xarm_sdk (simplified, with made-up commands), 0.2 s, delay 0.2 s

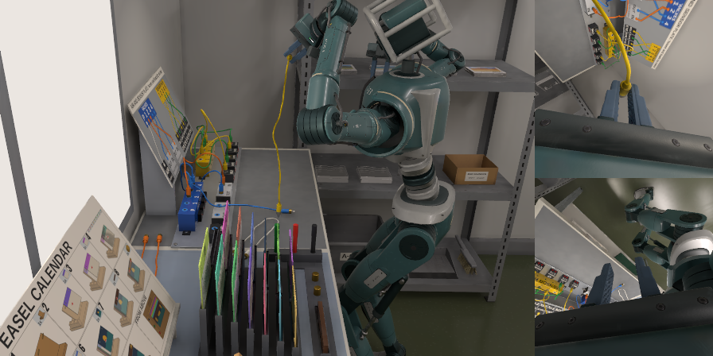R 187 -328 351, 3 28 -96, -100 3 -3, 32. L 299 249 523, 73 -31 -61, 67 20 71, 13. Base. Camera -242 1587 807, 38 -83 -41, -91 -42 2
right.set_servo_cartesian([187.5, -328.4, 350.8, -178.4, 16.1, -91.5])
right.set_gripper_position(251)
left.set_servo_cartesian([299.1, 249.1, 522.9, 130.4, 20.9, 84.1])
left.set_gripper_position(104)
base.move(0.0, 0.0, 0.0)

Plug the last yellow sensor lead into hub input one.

right.set_servo_cartesian([187.7, -328.6, 350.6, -178.5, 16.1, -91.5])
left.set_servo_cartesian([324.0, 187.0, 524.3, 122.3, 22.1, 80.8])
left.set_gripper_position(53)
